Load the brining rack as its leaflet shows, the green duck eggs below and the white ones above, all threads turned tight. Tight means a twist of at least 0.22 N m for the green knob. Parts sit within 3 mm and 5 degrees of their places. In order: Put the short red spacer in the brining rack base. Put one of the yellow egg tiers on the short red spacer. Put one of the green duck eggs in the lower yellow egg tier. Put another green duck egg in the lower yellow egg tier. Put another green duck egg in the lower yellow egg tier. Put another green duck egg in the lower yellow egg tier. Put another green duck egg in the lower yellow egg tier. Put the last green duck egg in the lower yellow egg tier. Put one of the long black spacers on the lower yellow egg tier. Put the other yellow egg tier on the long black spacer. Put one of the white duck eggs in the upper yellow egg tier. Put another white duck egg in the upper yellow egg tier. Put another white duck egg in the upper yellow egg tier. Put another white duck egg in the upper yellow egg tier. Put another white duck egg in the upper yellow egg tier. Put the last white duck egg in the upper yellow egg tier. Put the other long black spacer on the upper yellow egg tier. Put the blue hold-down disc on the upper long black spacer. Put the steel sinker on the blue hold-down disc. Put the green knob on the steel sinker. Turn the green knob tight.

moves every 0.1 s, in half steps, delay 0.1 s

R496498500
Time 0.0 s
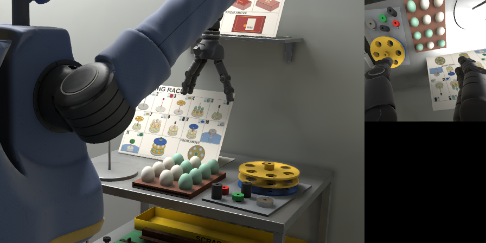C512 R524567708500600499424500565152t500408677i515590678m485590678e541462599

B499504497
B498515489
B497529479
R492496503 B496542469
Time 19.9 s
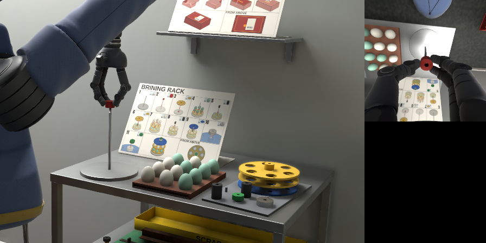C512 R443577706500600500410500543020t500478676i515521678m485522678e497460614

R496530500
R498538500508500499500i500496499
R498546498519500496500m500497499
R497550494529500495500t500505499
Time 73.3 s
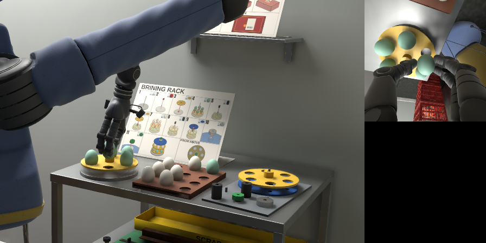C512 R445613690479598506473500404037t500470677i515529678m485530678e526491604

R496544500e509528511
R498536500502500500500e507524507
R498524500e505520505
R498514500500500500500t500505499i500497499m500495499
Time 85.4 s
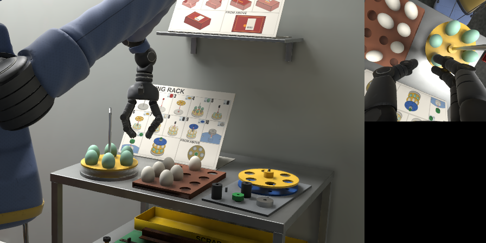C512 R471606715497597478400500510035t500471676i515528678m485527678e493476634

R583498425502494500500e565498427
R580498423504486500500e568498417
R576496418508480503500e563492409
R574494416510476503500e556484402
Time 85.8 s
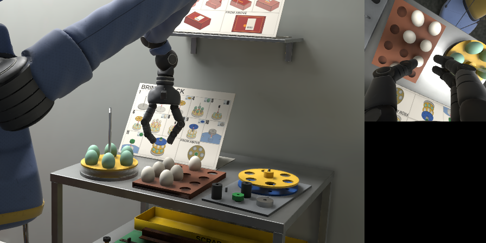C512 R489606699498598480400498503036t500470676i515529678m485529678e507475618

R571496414510474503500e550484397
R569496413510474501500
R569498413510474501500
R569498411508472501500e539492392
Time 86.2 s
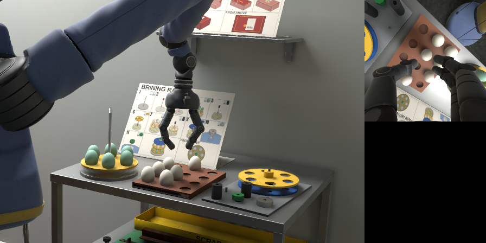C512 R505606681499599488401497484036t500470676i515529678m485529678e518471595

R567502411508472501500e533496393
R567504411508474501500e531500389
R567510411510474501500e529508389
R566516415510474499500e531518393
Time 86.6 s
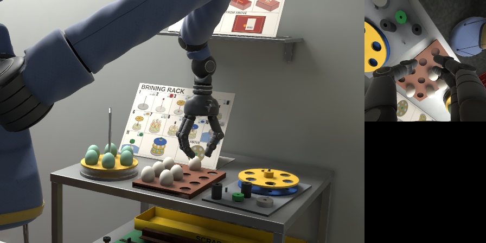C512 R520607662499600495407497465036t500470676i515529678m485529678e526470571

R557526428508478499500e542548404
R543534443504484498500e552574420
R526534465e544572451
R510526485500498498500e529552479
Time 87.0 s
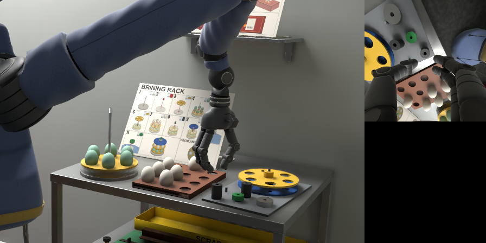C512 R531613647499600500413499451036t500470676i515529678m485529678e534478550

R498512498
hold
hold
hold
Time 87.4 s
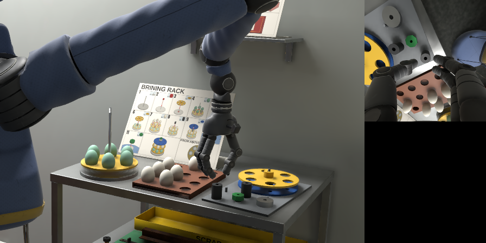C512 R532616647500600500413500451036t500470676i515529678m485529678e537484547

hold
hold
R496498504
hold
hold
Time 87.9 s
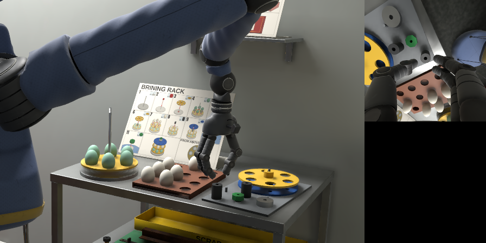C512 R532616647500600500413500451036t500470676i515529678m485529678e537484547

hold
R498510500
R500526498i500499500m500499500e518536500
R502542498t500503499i500497499m500497499
R502550498t500502501i500496500m500496500
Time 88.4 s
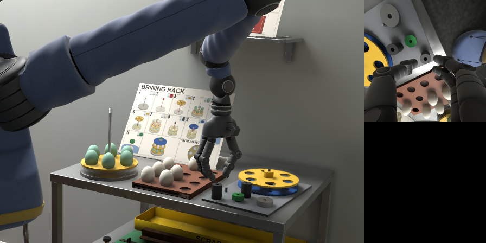C512 R532619647500600500413500451036t500470676i515529678m485529678e539487548

R498540500500500500500t500504501i500495500m500495500
R496524502i500496500m500495500
R496508502t500505500i500495500m500495500
Rt500506500i500495500m500495500
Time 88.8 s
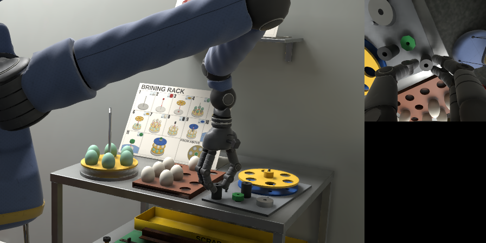C512 R533627647500600500413500451028t500474677i515524678m485524678e542493549

R498498500t500501500i500495500m500499500
Rt500503499i500499499m500498499
Rt500507497i500496498m500494498
Rt500512495i500493497m500491497
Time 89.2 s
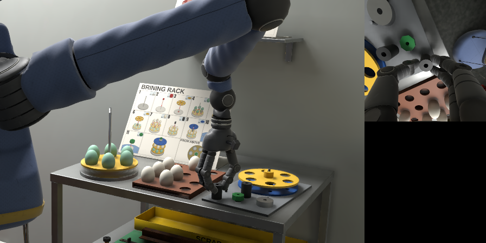C512 R533628647500600500413500451024t500475677i515521678m485522678e542493549

Rt500513495i500491497m500490497
hold
hold
R498484500
